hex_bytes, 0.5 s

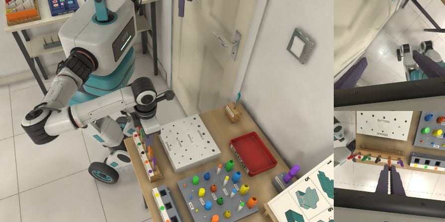R -64 827 523, 0 100 0, 38 0 -93, 6. L 87 703 1181, 0 100 0, -32 0 -95, 128. Base. Camera 988, 0 78 62, 100 0 0

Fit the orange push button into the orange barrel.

8197FC8A4800800800FF6800800800800800800000800800800
